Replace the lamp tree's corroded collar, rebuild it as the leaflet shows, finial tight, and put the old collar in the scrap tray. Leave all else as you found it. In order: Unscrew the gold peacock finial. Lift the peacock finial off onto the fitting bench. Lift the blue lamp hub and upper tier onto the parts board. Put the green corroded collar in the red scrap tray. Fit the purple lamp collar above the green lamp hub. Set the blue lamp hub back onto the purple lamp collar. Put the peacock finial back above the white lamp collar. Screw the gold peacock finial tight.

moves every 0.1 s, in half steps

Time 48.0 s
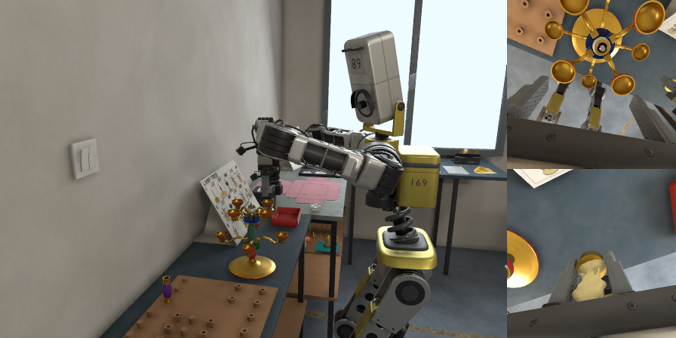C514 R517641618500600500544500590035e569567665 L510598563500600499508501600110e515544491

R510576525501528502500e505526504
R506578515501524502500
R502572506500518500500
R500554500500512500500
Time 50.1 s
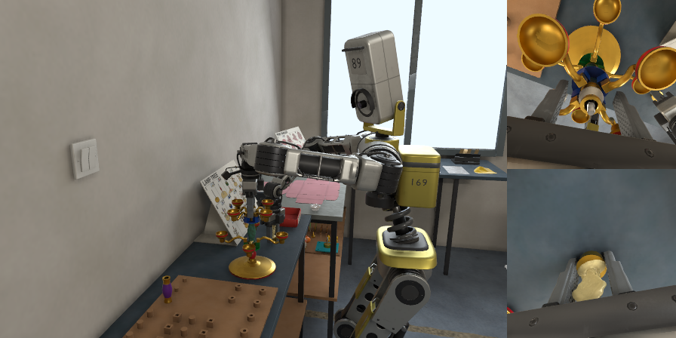C514 R519670622499600500563500578035e567580662 L497619564500600500508500600062e512556494

L503530500
L500514500
L500504500
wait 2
R500502500500500500523 L500500500500502500460
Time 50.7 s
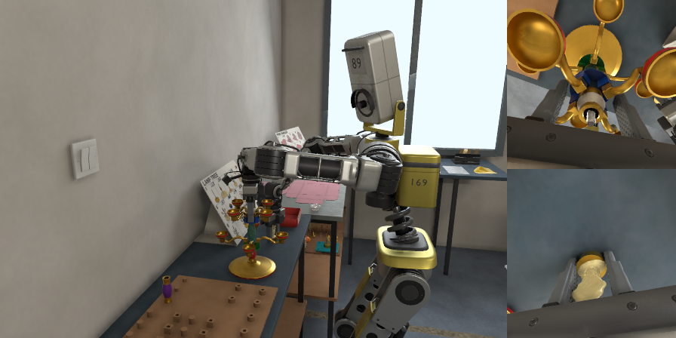C514 R519670622499600500563500578035e567580662 L497623564500600500508500600062e511558494

L500500500500502500460
L500500500500500500460
L500500500500498500490
R500492500 L500492500500500500490e501492502
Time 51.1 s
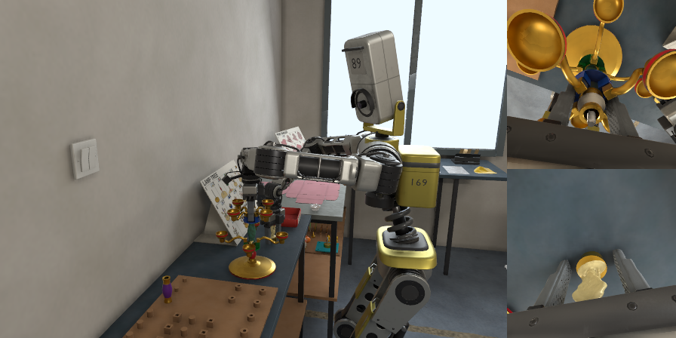C514 R519671622499600500563500578058e567580662 L497623564500600500508500600039e511558494

R500478500 L500476500500500500490e503482500
R500458500 L498454501e504474499
R500438500 L498434501e506468498
R500422500 L500420500e508466497
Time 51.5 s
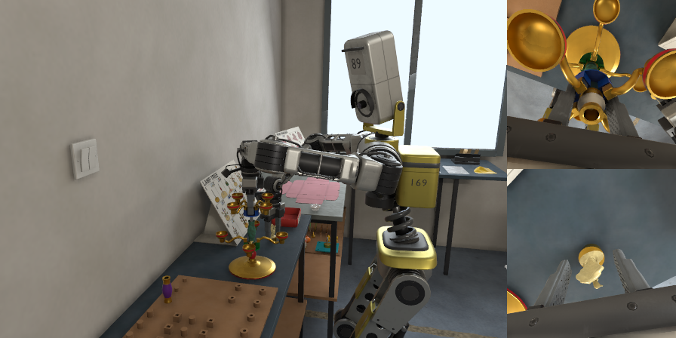C514 R519664622499600500563500578058e569576664 L497617564500600500508500600039e512553494

R500410500 L500416500e509464499
R500402500502494503500 L491430487500502500500e509470489
R497400500505484511500 L478450464e508482473
R494406487507478517500 L460472440500504500500e507494454
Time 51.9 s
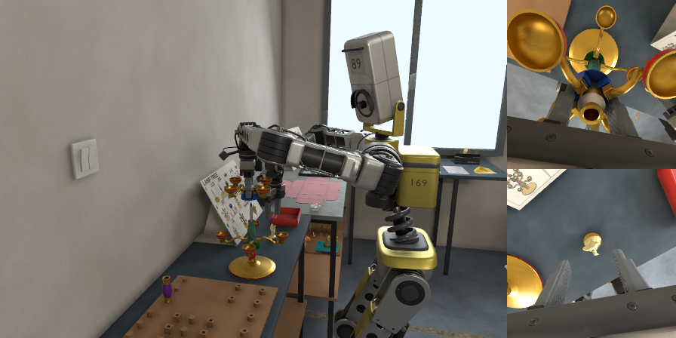C514 R518641622495600502558502581058e573566667 L495601561500600500509500600039e514547491

R489416464505478518500 L451494422500506500500e506508442
R487434443507478517500 L445512414500508500500e506516442
R485450425508476519500 L444522412500508500500e509520443
R485462415507476520500 L446528416500506500500e509520450
